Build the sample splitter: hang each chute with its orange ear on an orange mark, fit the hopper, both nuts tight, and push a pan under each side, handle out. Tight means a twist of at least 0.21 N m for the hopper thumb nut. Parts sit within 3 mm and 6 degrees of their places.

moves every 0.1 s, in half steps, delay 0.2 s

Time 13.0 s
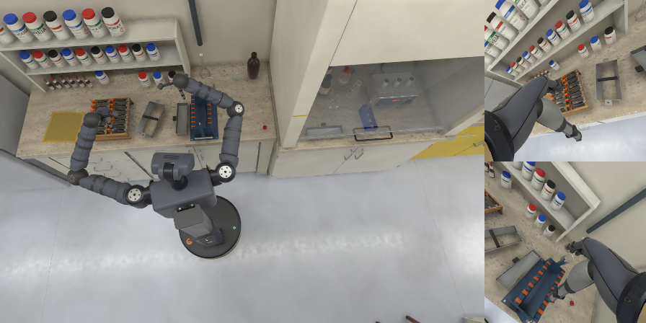C570 R415820475500600500471500596096t515488623i521606624m504606625r487607622l472604602e491810435 L318833432500600500529500404096t515512623i521394624m504394625r487393622l472396602e292829350

hold
R500494500 L500494500
R500480500e500482500 L500480500e500482500
R500464500e500464500 L500464500e500464500
R501452497e500454500 L502452499e500454500
R501448497e499452498 L501448497e501454502
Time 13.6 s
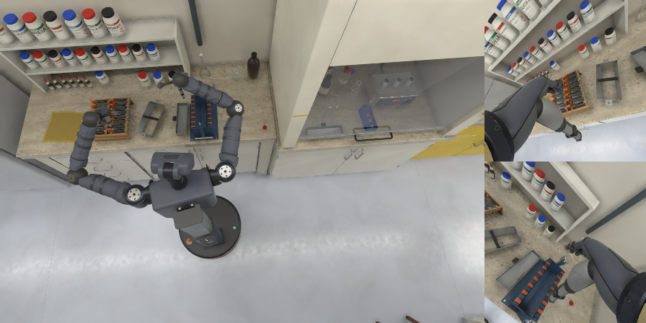C570 R415817476500600500471500596096t515488623i521606624m504606625r487607622l472604602e491809435 L318830432500600500529500404096t515512623i521394624m504394625r487393622l472396602e292827350

R502452499e499454498 L502452499e501456502
R501460502e500460500 L500460500e500460500
R501472502e503468503 L500472500e498466496
Re503482503 Le498480495
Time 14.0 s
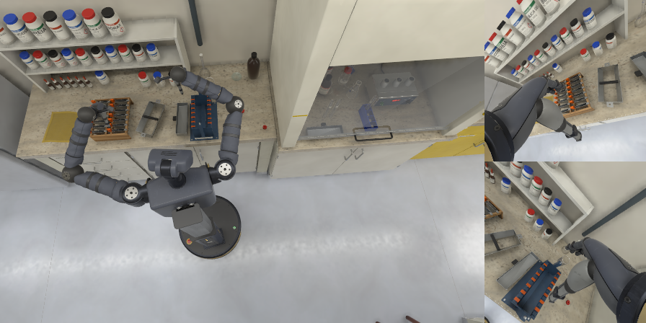C570 R415807475500600500471500596096t515488623i521606624m504606625r487607622l472604602e491799434 L318820432500600500529500404096t515512623i521394624m504394625r487393622l472396602e292817350

hold
L500502500
hold
hold
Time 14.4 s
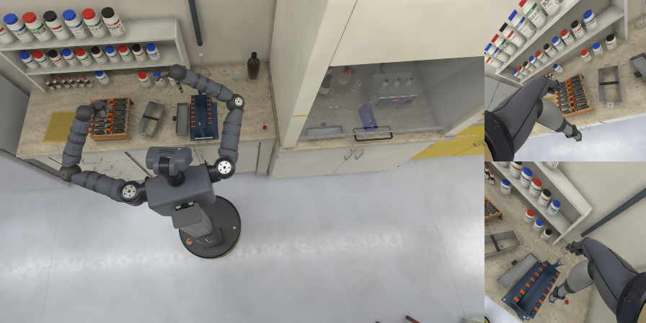C570 R415805475500600500471500596096t515488623i521606624m504606625r487607622l472604602e491794435 L318817432500600500528500404096t515512623i521394624m504394625r487393622l472396602e292813349

R499498498 B500500501
B503500507
B509500519
B515500533
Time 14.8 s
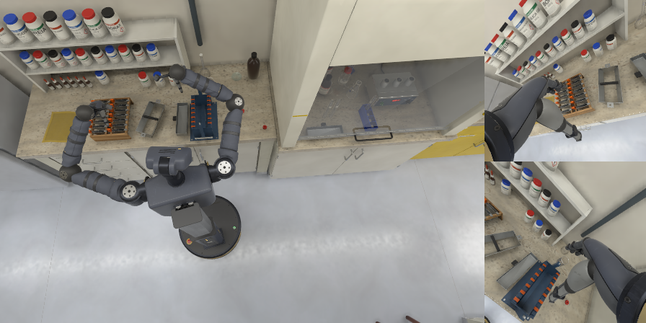C570 R414805475500600500471500596096t515488623i521606624m504606625r487607622l472604602e491794435 L318817432500600500529500404096t515512623i521394624m504394625r487393622l472396602e292813350

R492502506 L493504503 B521501544
B526501555
R492502502 L492502502 B530502563
B532502570
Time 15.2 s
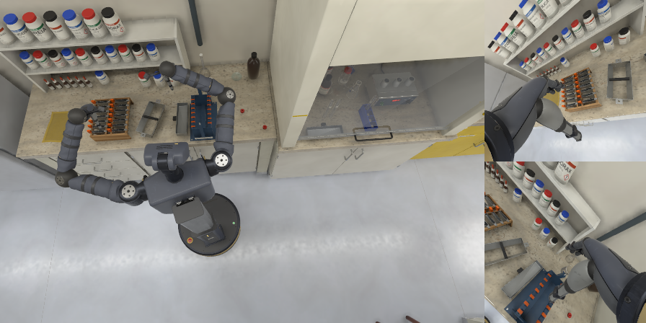C570 R397804480500600500461500592096t515488623i521606624m504606625r487607622l472604602e480794445 L305817426500600500539500408096t515512623i521394624m504394625r487393622l472396602e288813343

L498498496 B534502574
R498498496 B536503576
B537503578
B536503576
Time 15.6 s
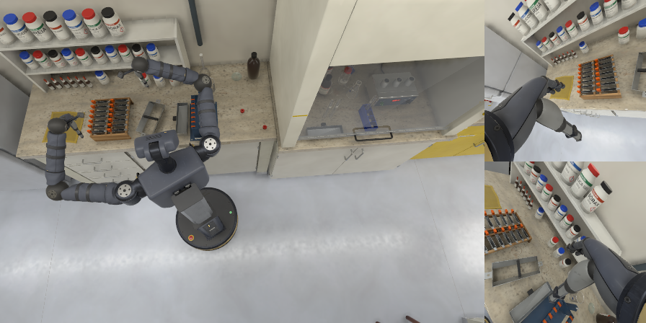C570 R359805482500600500443500582096t515488623i521606624m504606625r487607622l472604602e449794465 L281817411500600500557500418096t515512623i521394624m504394625r487393622l472396602e282813327

B534502571
B531502566
B527502559
B523502550
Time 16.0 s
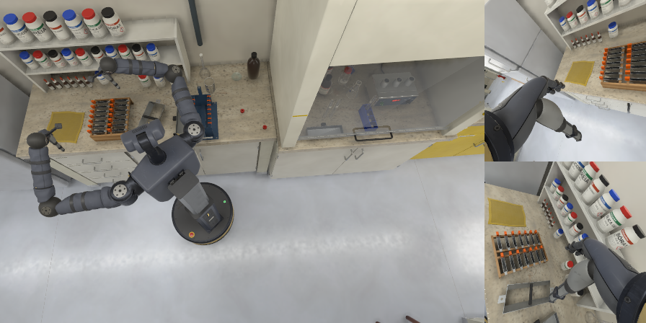C570 R319805477500600500426500567096t515488623i521606624m504606625r487607622l472604602e410794480 L258817390500600500574500432096t515512623i521394624m504394625r487393622l472396602e279813307

R506498499 B518501537
L504498500 B513501524
L506498504 B506501513
R509498505 L507498506
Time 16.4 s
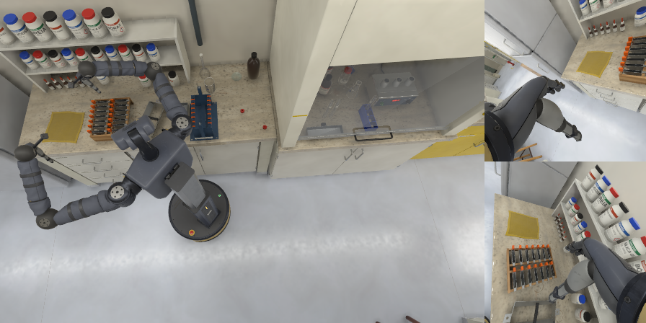C570 R296805468500600500418500557096t515488623i521606624m504606625r487607622l472604602e383794485 L248817374500600500582500443096t515512623i521394624m504394625r487393622l472396602e280813294

hold
hold
hold
hold
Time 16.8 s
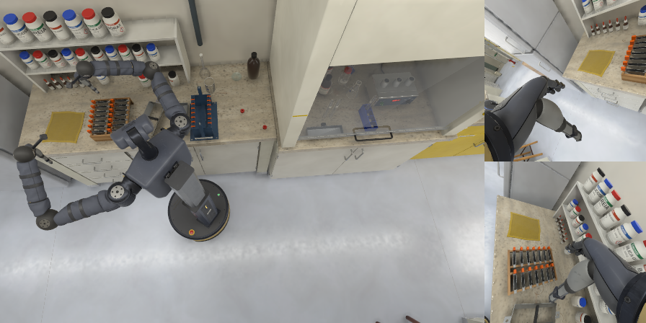C570 R295804468500600500417500556096t515488623i521606624m504606625r487607622l472604602e379794485 L248817373500600500583500444096t515512623i521394624m504394625r487393622l472396602e280813293

R496502500
hold
hold
hold
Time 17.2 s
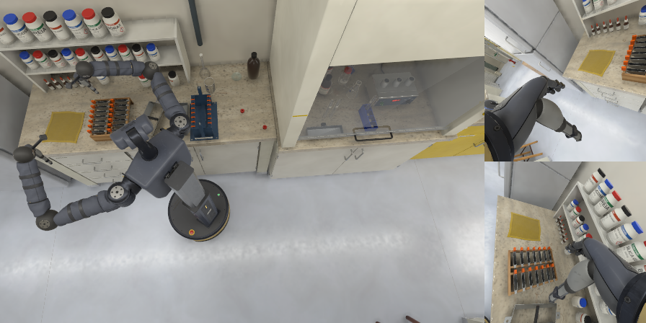C570 R294805468500600500417500555096t515488623i521606624m504606625r487607622l472604602e379794485 L247817373500600500583500444096t515512623i521394624m504394625r487393622l472396602e280813293

hold
B500500499
B500500495
B500500487
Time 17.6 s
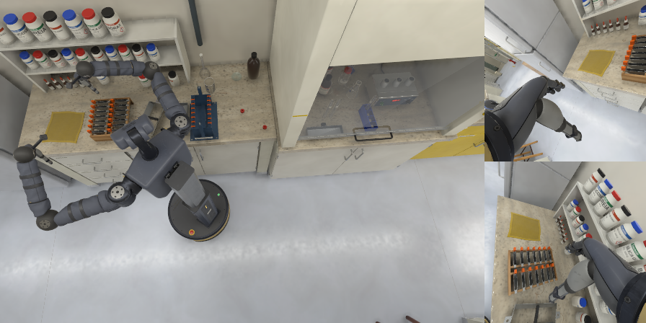C570 R294805468500600500417500555096t515488623i521606624m504606625r487607622l472604602e379794485 L248817373500600500583500444096t515512623i521394624m504394625r487393622l472396602e280813293

B500500477
R504500505 B500500468
L502500505 B500500460
L502500505 B500500453
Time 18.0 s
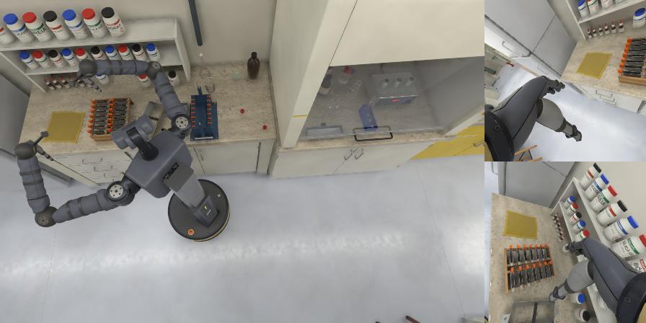C570 R299805472500600500419500559096t515488623i521606624m504606625r487607622l472604602e383794486 L248817380500600500580500441096t515512623i521394624m504394625r487393622l472396602e278813297

B500500446
B500500439
R504498500 B500500433
L503498501 B501500428
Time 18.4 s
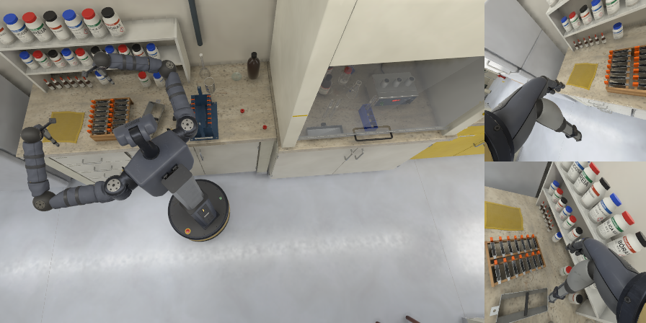C570 R317805487500600500429500570096t515488623i521606624m504606625r487607622l472604602e401794487 L253817402500600500571500430096t515512623i521394624m504394625r487393622l472396602e270813314

L503498503 B501500424
B500500421
B500500418
B501500417
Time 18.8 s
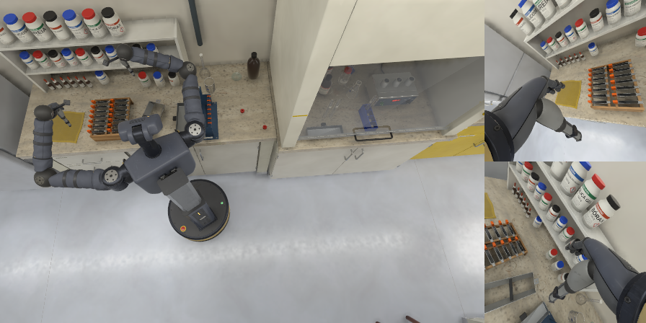C570 R347805502500600500446500584096t515488623i521606624m504606625r487607622l472604602e428794485 L266817434500600500554500416096t515512623i521394624m504394625r487393622l472396602e264813343

B501500416
B500500416
B500500417
R502500499 B501500420
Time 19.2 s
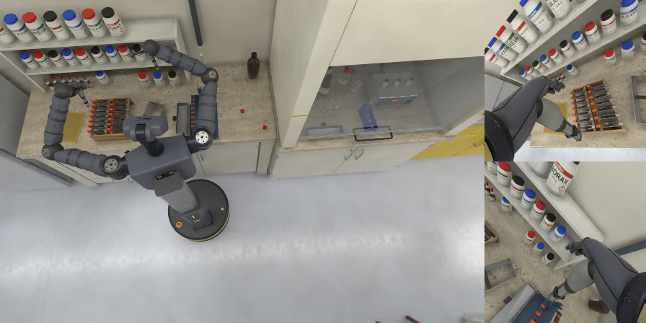C570 R383804512500600500468500595096t515488623i521606624m504606625r487607622l472604602e458794475 L288817465500600500532500405096t515512623i521394624m504394625r487393622l472396602e264813378

B501500424
B500500428
R497500499 B500500433
B501500439
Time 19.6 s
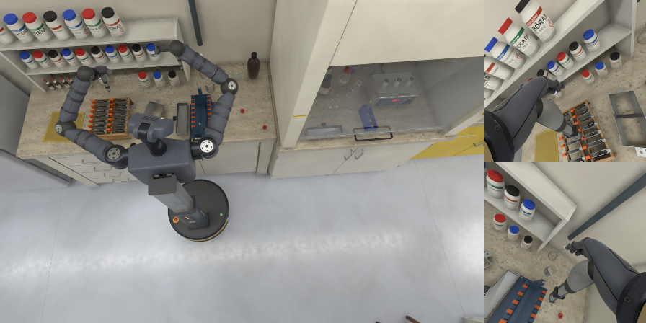C570 R419805512500600500491500600096t515488623i521606624m504606625r487607622l472604602e483794459 L316817489500600500509500400096t515512623i521394624m504394625r487393622l472396602e272813410

B501500446
L497500499 B500500453
B500500460
R497498497 B500500469
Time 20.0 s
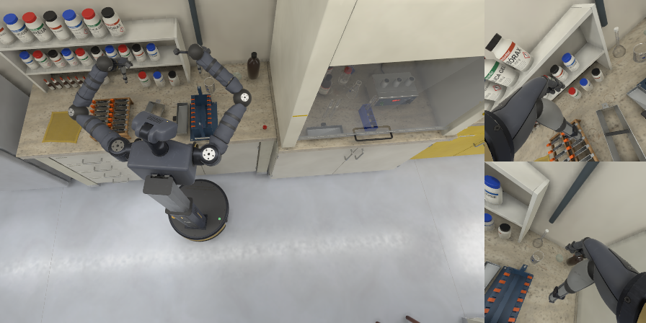C570 R446805507500600500509500600096t515488623i521606624m504606625r487607622l472604602e500794442 L340817502500600500491500400096t515512623i521394624m504394625r487393622l472396602e283813433

R495498498 B500500477
L496500500 B500500486
R496500502 L495500498
L496500500
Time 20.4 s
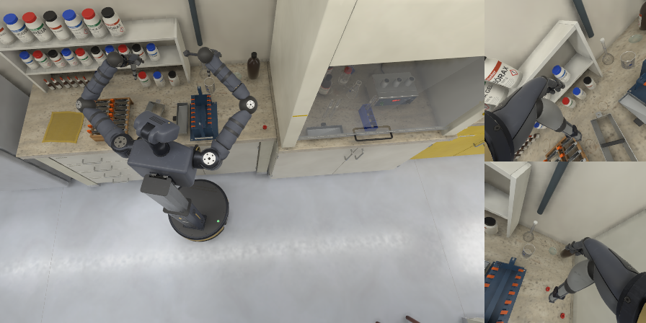C570 R457805502500600500517500599096t515488623i521606624m504606625r487607622l472604602e507794432 L351817507500600500483500401096t515512623i521394624m504394625r487393622l472396602e291813445

hold
hold
hold
hold
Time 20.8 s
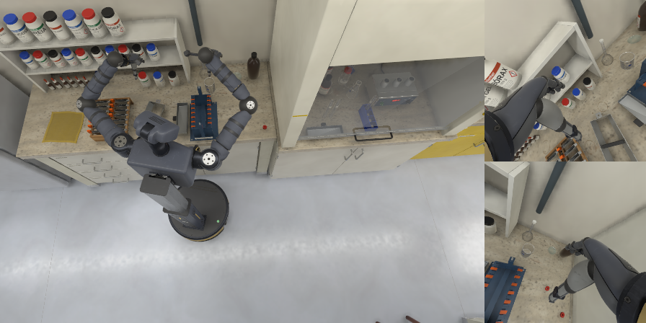C570 R458805502500600500518500598096t515488623i521606624m504606625r487607622l472604602e508794431 L352817507500600500482500402096t515512623i521394624m504394625r487393622l472396602e292813445

Lm500502500
Li498500500m500519499r500511501l500502501
Li496500500m500544485r500542494l502524507
Li495500500m501554462r502563467l506554496
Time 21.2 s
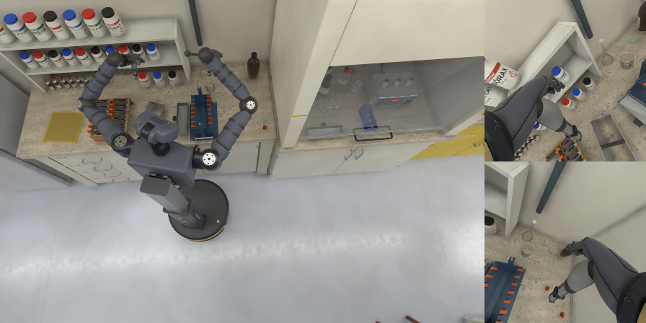C570 R458805502500600500518500598096t515488623i521606624m504606625r487607622l472604602e508794431 L352817507500600500482500402096t515512623i521394624m504396625r487394622l472396602e292813445

Lm502539457r503549448l507560468
Li498500500m502516470l505537455
Lm501504488l501510466
Lm500501494l500500486
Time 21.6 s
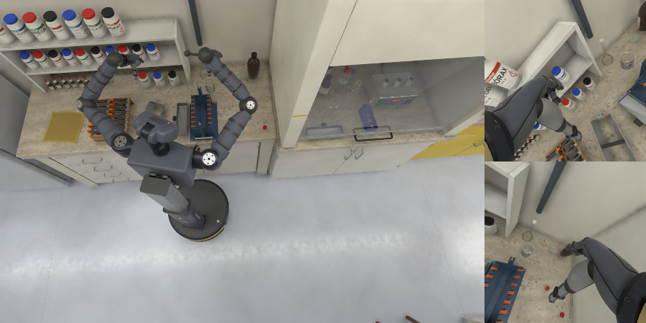C570 R458805502500600500518500598096t515488623i521606624m504606625r487607622l472604602e508794431 L352817507500600500482500402072t515512623i516396624m505455585r490460580l478459585e292813445

Lt500499500i500501500m500500496r500499495l500499494
L495504498500496500500t500491501i500509501m500500497
L487512495500490500500t500486501i500512501r500500497
L471526489500480500500t500485501i500515501
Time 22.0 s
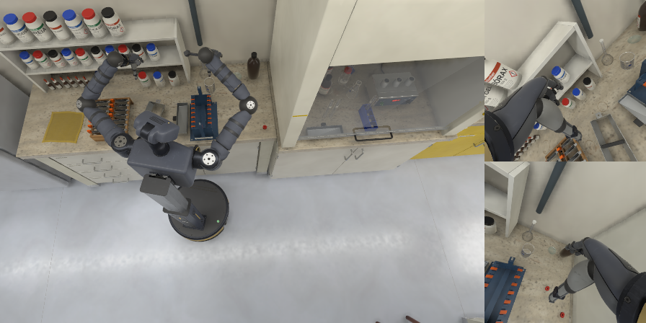C570 R458805502500600500518500598096t515488623i521606624m504606625r487607622l472604602e508794431 L352817507500600500482500402071t515512623i515395624m506456576r490460569l479462562e292813445

L455542483500468500500t500487500i500514500
L435560477500456500500t500487500i500513500
L419574471500444500500t500492500i500507500
L409584469500438500500t500486499i500512499m500500498r500500499l500499499
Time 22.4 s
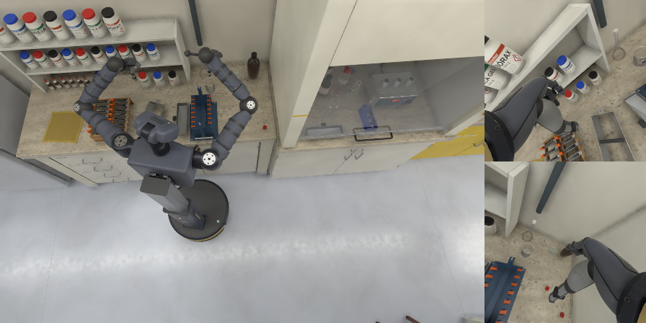C570 R458805502500600500518500598096t515488623i521606624m504606625r487607622l472604602e508794431 L345824505500600500501500400042t515493624i515415625m506456575r490460566l479461560e288815441

L408586467500436500500t500498500i500504500m500500499r499500500l500499500
L408586467500434500500t500498500i500502500m500500501
L408586467498434501500t501491499i501511499m500501500r500500499l501500499
L409588469498434501500t501476495i502524494m500500497r500500497l501500497
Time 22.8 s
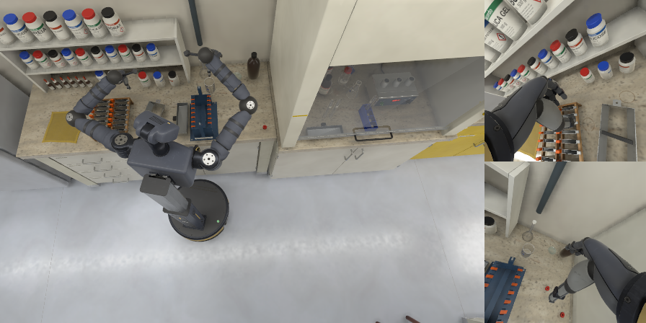C570 R458805502500600500518500598096t515488623i521606624m504606625r487607622l472604602e508794431 L326842498501600501545500411027t515483624i515425625m506456573r490460566l478461559e278819428

L407588470500434500500t500495500i500503500m500500499r501500500l500501500
L406586468500434500500t499510501i499487502m500500502
L406586468498434501500m500500502r500500502l500500502
L408586467499434503500i499492501
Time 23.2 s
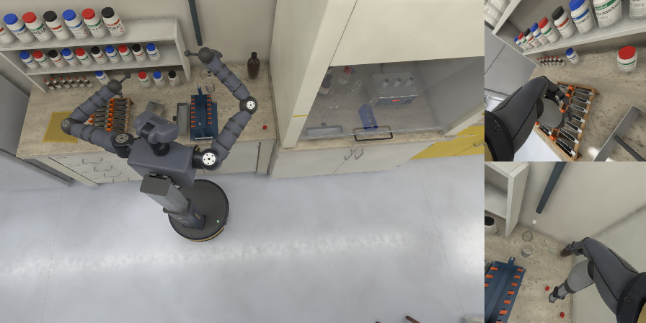C570 R458805502500600500518500598096t515488623i521606624m504606625r487607622l472604602e508794431 L306861491501600500582500442009t516470623i516437624m506457572r490460565l479461558e273820417

L409586469501434502500
L419576471500442500500
L432564476500452500500
L453548484500466500500
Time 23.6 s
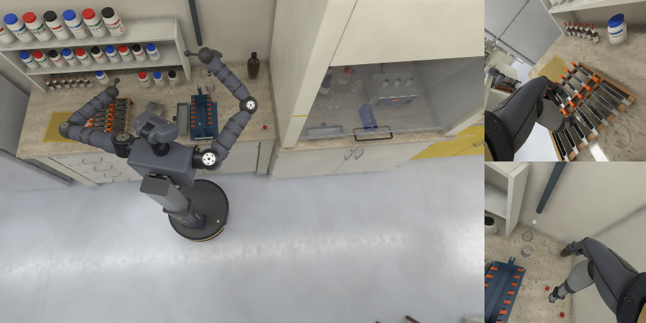C570 R458805502500600500518500598096t515488623i521606624m504606625r487607622l472604602e508794431 L286879484500600500599500487027t515482624i515424625m506457574r490460566l479461560e271820411

L477534493500482500500
L494518496
L499506498
hold
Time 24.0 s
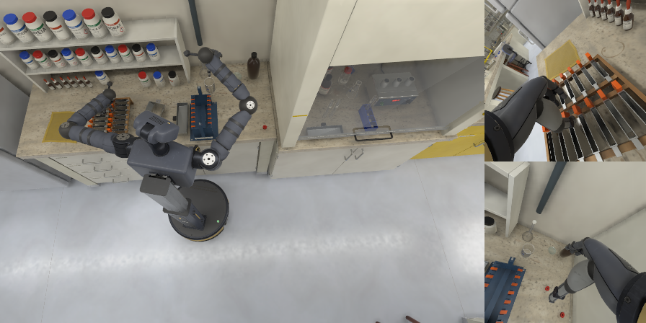C570 R458805502500600500518500598096t515488623i521606624m504606625r487607622l472604602e508794431 L277889481501600500600499508027t515482624i515424626m506457574r490460566l479461560e271822411

hold
hold
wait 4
L503500501
hold
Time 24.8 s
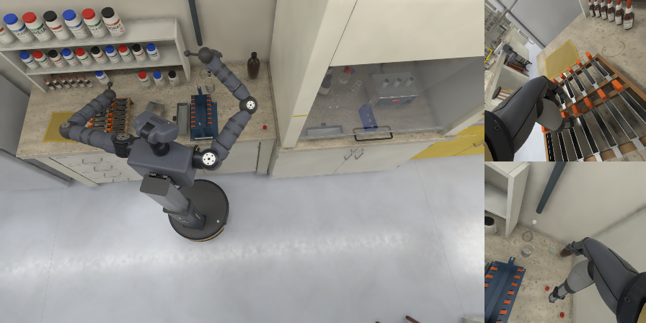C570 R458805502500600500518500598096t515488623i521606624m504606625r487607622l472604602e508794431 L277889481500600500600500508027t515482624i515424626m506457574r490460566l479461560e271822411

hold
L500500500t500499501i500501500
L500508500t500495501i500505500
L501518502t500495500i500505500
L503532501t500494500i500506500
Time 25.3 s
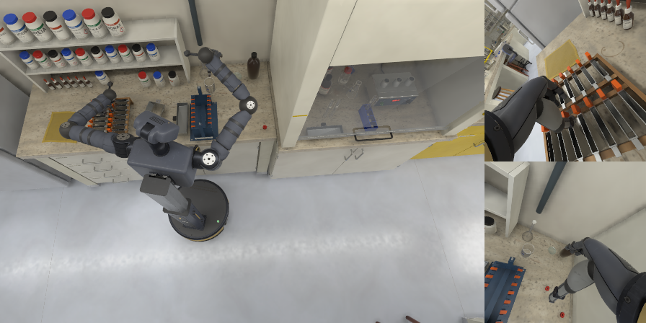C570 R458805502500600500518500598096t515488623i521606624m504606625r487607622l472604602e508794431 L278889481500600500600500508026t515482624i515425626m506457574r490460566l479461560e271822411

L503540501t500495500i500506500
L501536502t500496500i500506500
L501524502501500502500t500495500i500506500
L501512502t500495500i500506500
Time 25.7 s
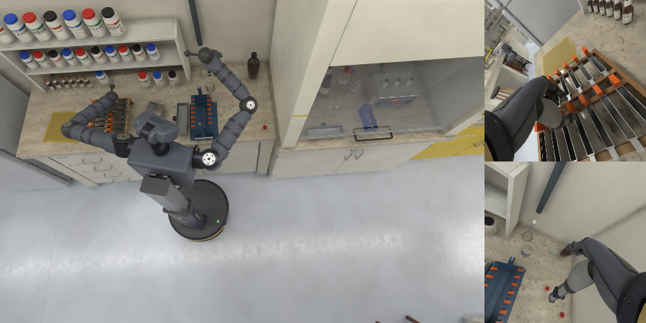C570 R458805502500600500518500598096t515488623i521606624m504606625r487607622l472604602e508794431 L278896482500600500600500508016t515475625i515432626m506457574r490460566l479461560e272824413

Lt500495500i500506500
Lt500495500i501507500
Lt500497499i500504499
Lt500493498i501508497m500500498r500500498l500500498
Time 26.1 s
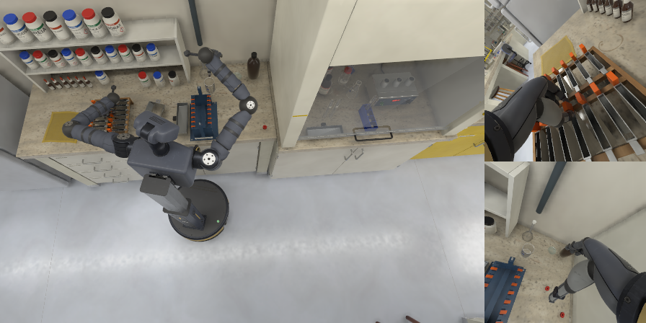C570 R458805502500600500518500598096t515488623i521606624m504606625r487607622l472604602e508794431 L278899482499600500600500508009t515471625i515437626m506457574r490460566l479461560e272825414

Lm500500497r500500497l501500497
Lt501490498i502510498m500500497r500500497
Lm500500497r500500497l501499497
Lt501491498m500500497r500500497
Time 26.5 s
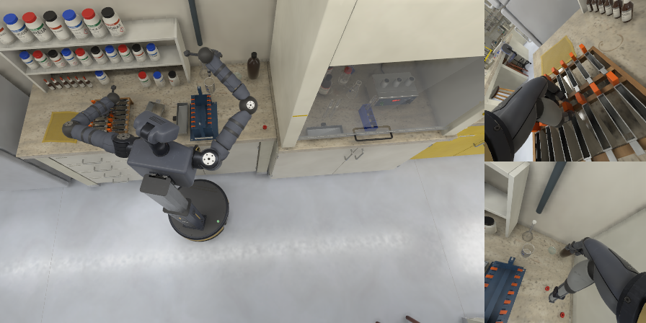C570 R458805502500600500518500598096t515488623i521606624m504606625r487607622l472604602e508794431 L278899482500600500600500508008t515470625i515439626m506457572r490460564l479461558e272825414

Lm500500497r500500497l500500498
L500498500i501510497m500500497r500500497l500500498
L500488500
L498474501m500500497r500499498l500499498
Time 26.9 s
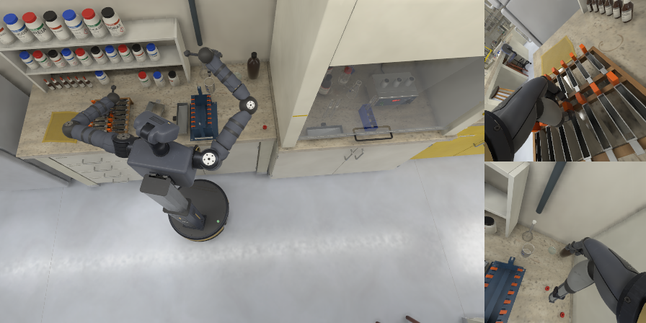C570 R458805502500600500518500598096t515488623i521606624m504606625r487607622l472604602e508794431 L278899482499600500600501508008t515470625i516439627m506456568r490460561l479460555e272825414

L498452501
L499434498
L501422497i501509497m500499499r499498499
L502418499
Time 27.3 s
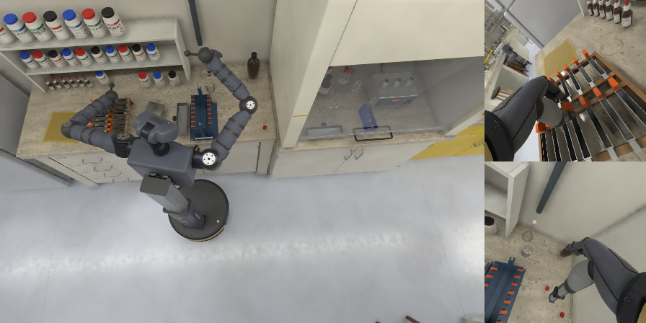C570 R458805502500600500518500598096t515488623i521606624m504606625r487607622l472604602e508794431 L278893482499600500600501508008t515471625i516439626m506456565r490460558l479459553e272823413

L508418503500504500500
L520424506497510499500
L549444515497526499500
L579466523500544500500
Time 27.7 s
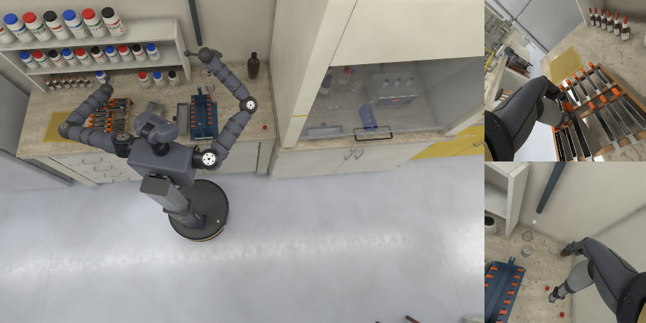C570 R458805502500600500518500598096t515488623i521606624m504606625r487607622l472604602e508794431 L279874482499600501600500506008t515471625i515439626m507455564r490458557l478459552e271820411

L603480532500556500500e511506533
L614486538500562500500e516506543
L619490540502566499500
L619490540502568499500
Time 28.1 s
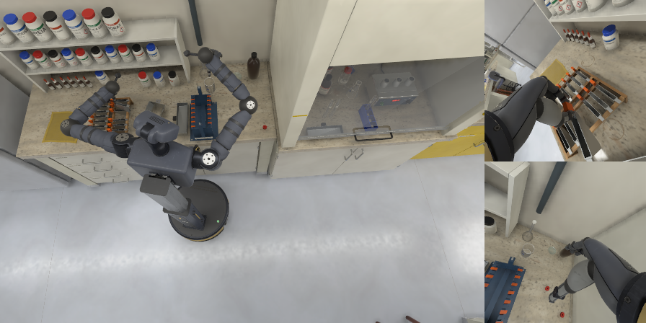C570 R458804502500600500518500598096t515488623i521606624m504606625r487607622l472604602e508794431 L296867488500600500596500473008t515471625i515439626m507455564r490458557l478459552e272821415

L619488538499568498500
L619488538499566498500
L620490535501566497500
L621490533502566499500
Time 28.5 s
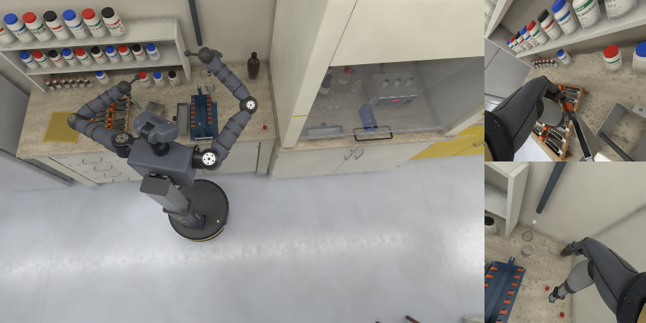C570 R458805502500600500518500598096t515488623i521606624m504606625r487607622l472604602e508794431 L319865496500600500575500434008t515471625i515439626m507455564r490458557l478459552e277824425

L620488531500566500500e534504550
L621488528499566498500
L621488524501566497500
L621488519501566497500
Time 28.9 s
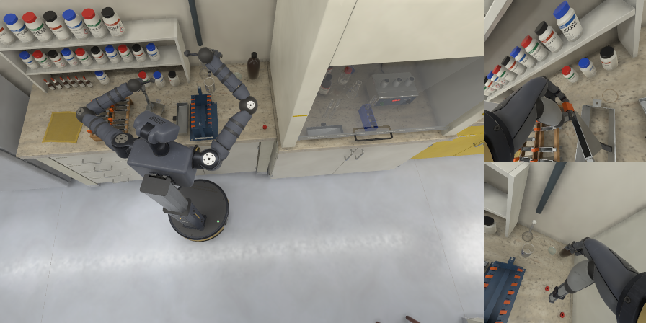C570 R458805502500600500518500598096t515488623i521606624m504606625r487607622l472604602e508794431 L348863504500600500530500405008t515471625i515439626m507455564r490458557l478459552e285826437

L622488517501566497500
L623488514500566500500
L623490510500566500500e562500549
L624490507501568497500e565498545
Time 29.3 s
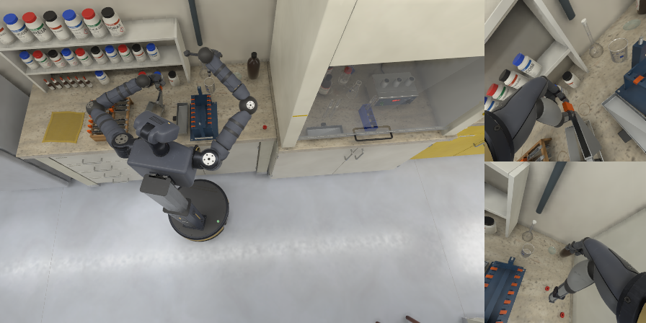C570 R458805502500600500518500598096t515488623i521606624m504606625r487607622l472604602e508794431 L374860508500600500481500402008t515471625i515439626m507455564r490458557l478459552e295828448

L623490505501568497500e574496546
L623490501499566498500e584500545
L625488500499566498500
L625488500499566498500
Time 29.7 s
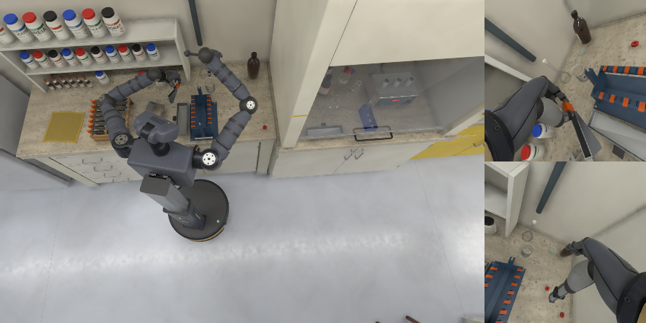C570 R458805502500600500518500598096t515488623i521606624m504606625r487607622l472604602e508794431 L400858510500600500436500423008t515471625i515439626m507455564r490458557l478459552e310828459

L623488501502564499500
L616488500502562499500
L601490500502554499500
L581494500502544499500
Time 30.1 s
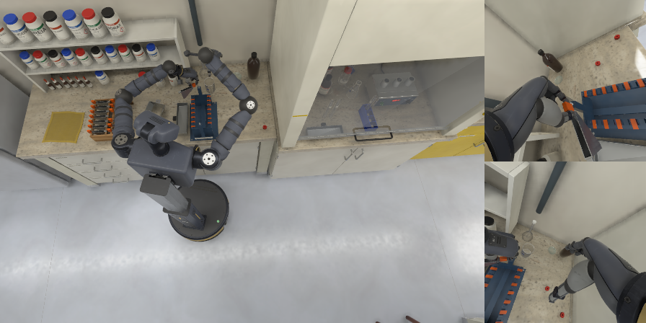C570 R458805502500600500518500598096t515488623i521606624m504606625r487607622l472604602e508794431 L427856510500600499408500461008t515471625i515439626m507455564r490458557l478459552e332828467

L554496502502530499500
L531496501500520500500
L512496501
L503498501
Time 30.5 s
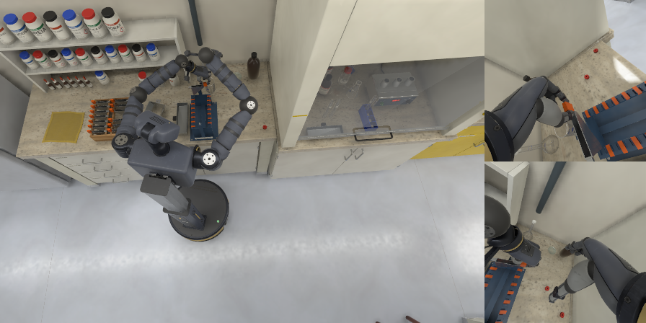C570 R458805502500600500518500598096t515488623i521606624m504606625r487607622l472604602e508794431 L443855510500600499401500489008t515471625i515439626m507455564r490458557l478459552e353826469

L498500501502500499500
hold
hold
hold
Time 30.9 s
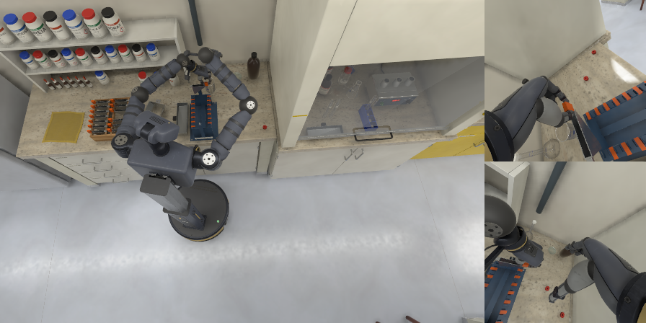C570 R458805502500600500518500598096t515488623i521606624m504606625r487607622l472604602e508794431 L444854511500600499400500492008t515471625i515439626m507455564r490458557l478459552e356826469

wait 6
L499500498
hold
hold
hold
L499508498
L499520498
L501538497500500504500
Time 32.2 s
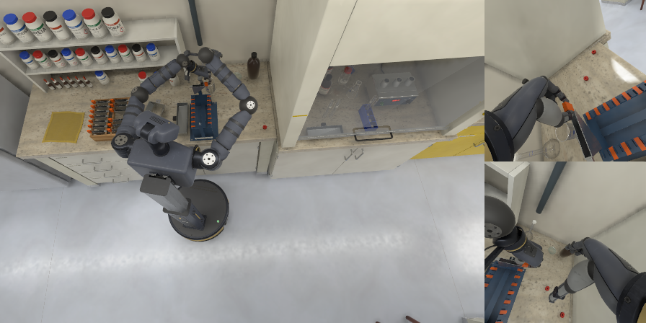C570 R458805502500600500518500598096t515488623i521606624m504606625r487607622l472604602e508794431 L443854510501600500400501492008t515471625i515439626m507455564r490458557l478459552e355826469

L503554497e498518496
L503568497
L500572500501500502500
L500570500
